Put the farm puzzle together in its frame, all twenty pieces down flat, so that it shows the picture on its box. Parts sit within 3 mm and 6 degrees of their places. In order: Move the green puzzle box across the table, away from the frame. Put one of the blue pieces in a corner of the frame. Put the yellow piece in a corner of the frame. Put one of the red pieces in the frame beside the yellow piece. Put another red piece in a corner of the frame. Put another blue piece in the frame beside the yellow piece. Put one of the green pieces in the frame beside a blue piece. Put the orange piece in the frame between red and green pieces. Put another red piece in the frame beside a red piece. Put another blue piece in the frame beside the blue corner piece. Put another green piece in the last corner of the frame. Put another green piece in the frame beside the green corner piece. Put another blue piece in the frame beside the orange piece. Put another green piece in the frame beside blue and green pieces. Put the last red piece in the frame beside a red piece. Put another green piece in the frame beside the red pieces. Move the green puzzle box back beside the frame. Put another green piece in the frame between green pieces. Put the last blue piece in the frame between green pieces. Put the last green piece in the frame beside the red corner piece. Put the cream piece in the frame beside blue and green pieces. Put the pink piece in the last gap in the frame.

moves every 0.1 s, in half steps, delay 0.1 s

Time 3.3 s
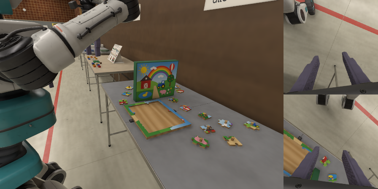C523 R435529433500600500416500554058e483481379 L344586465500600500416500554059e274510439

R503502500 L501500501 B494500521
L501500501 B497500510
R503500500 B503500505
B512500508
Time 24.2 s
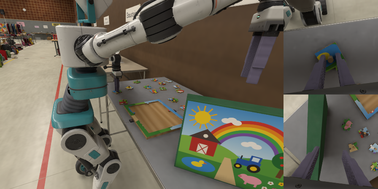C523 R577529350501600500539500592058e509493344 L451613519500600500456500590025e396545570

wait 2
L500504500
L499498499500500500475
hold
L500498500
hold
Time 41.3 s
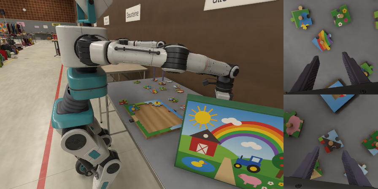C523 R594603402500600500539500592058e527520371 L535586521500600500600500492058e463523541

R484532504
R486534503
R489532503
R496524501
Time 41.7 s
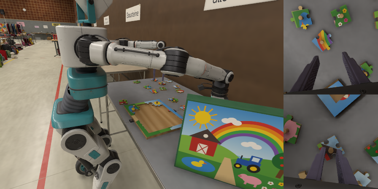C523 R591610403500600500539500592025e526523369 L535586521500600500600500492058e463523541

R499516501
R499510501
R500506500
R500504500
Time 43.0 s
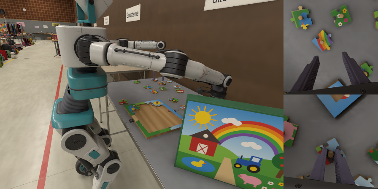C523 R591613403500600500539500592012e526524370 L535586521500600500600500492058e463523541

hold
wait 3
R500480500
R497460500
R489444508500506500500 L500500500
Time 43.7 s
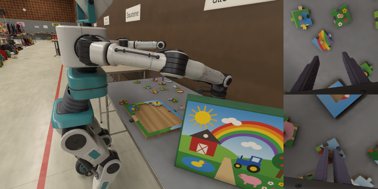C523 R591610403500600500539500592012e526522369 L535586521500600500600500492058e463523541

R476442518500514500500
R455456534499524501500
R439476550500532503500e493472484
R425490561501540501500 Le499496501
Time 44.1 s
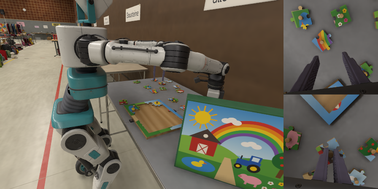C523 R583599409500600500551500586012e525515364 L535586521500600500600500492058e463523541

R415496567501546501500
R411500572501548501500
R411500574501548501500
R411500574501548501500
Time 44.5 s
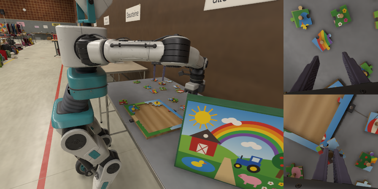C523 R564598424501600500577499563012e524512363 L535586521500600500600500492058e463522541

R409500573501548501500
R411500572501548501500
R412500573501548501500e512490547
R411502574500548503500e512490553
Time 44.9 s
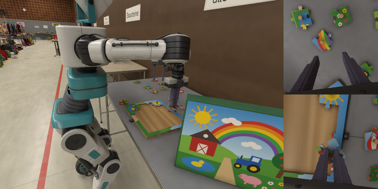C523 R544598440501600500595499531012e527510371 L535586521500600500600500492058e463522541

R412504573501548501500e510492560
R418508565501544501500
R429510556501540501500
R444516545501532501500
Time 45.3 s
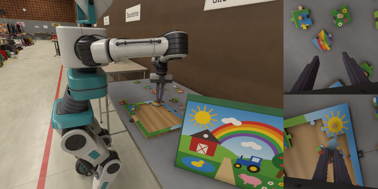C523 R526600455501600500600499497012e528510385 L535586521500600500600500492058e463523541

R457520536501524501500
R471518525501516501500
R483516514501510501500
R491520505
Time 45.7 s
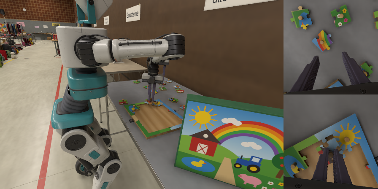C523 R517603462500600500598500480012e529512392 L535586521500600500600500492058e463523541

R499522501
R501518501
R500512500
hold
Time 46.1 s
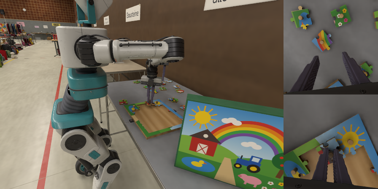C523 R516608463500600500598501479012e529514393 L535586521500600500600500492058e463523541

hold
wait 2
R501502499
R500504497
R499508499
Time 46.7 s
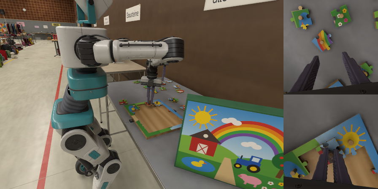C523 R516608462500600500598500479012e529515393 L535586521500600500600500492058e463523541

R500510500
R500510500
R500510500499500499500
R500510500
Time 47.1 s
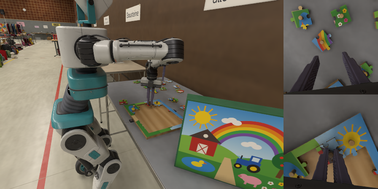C523 R516610462500600500598500479012e529516393 L535586521500600500600500492058e463523541

R500508500
R500502500
R500500500500500500518
hold
hold
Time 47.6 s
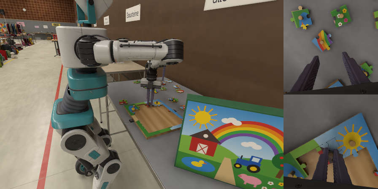C523 R516611462500600500598500479012e529516394 L535586521500600500600500492058e463523541

hold
hold
hold
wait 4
R500474500
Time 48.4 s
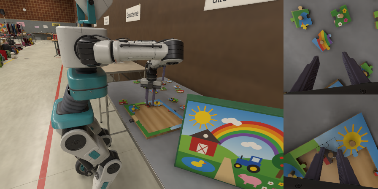C523 R516611462500600500598500479030e529516394 L535586521500600500600500492058e463523541

R500446500500500500528
R500420500
R500406500e495446489
R499416499
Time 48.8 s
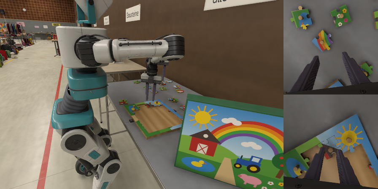C523 R516598462500600500598500479051e528507391 L535586521500600500600500492058e463523541

R499438499
R500468500
R500490500
hold
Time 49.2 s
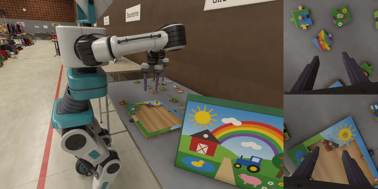C523 R516586462500600500598500479058e528503390 L535586521500600500600500492058e463523541

hold
hold
B499500495
B498500485
B497500473
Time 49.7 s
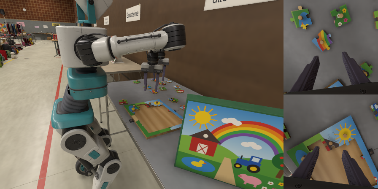C523 R516586461500600500598500478058e526503387 L536586520500600500600500490058e465523540

R501500499 L500500497 B497500463
L502500496 B496500454
R501500499 B494500446
R500500497 B493501439
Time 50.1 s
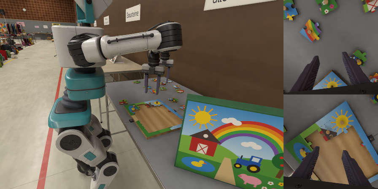C523 R517586447500600500594500466058e516503371 L544586503500600500598500478058e477523531

B493501433
B493500428
B492500425
R499500499 B492501423
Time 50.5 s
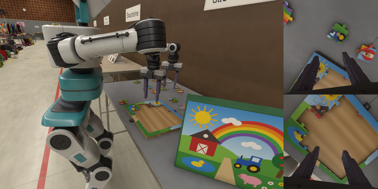C523 R514586424500600500585500447058e496503349 L552586473500600500591500458058e493522514

B492501423
R500500500500502500500 B493501425
L501500499 B493500429
R500500500500500500500 B493500433
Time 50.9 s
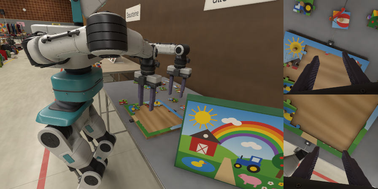C523 R504586399500600500569500428058e469503331 L553586438500600500578500438058e505522492

B494500439
B495501447
R501500501 B495500455
L500500503 B496500464
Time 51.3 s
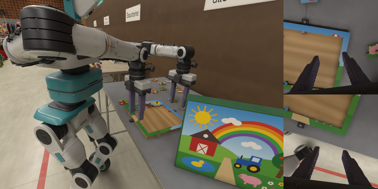C523 R493586383500600500555500417058e448503322 L548586412500600500565500424058e510522475

L500500503 B497500474
R501500501 B499500485
R503500503 L503502503
L501500501
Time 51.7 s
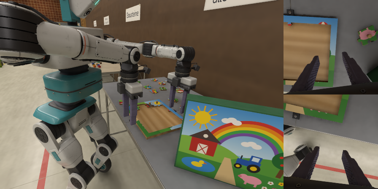C523 R488586377500600500549500413058e442503320 L545586402500600500560500420058e512523470

hold
hold
hold
hold
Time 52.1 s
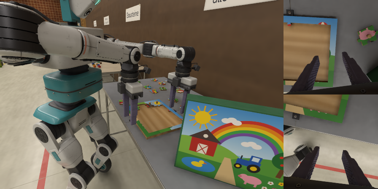C523 R489586377500600500549500413058e442503320 L545586403500600500560500420058e512523470

L508504514
L516510531
L527516552
L538520572
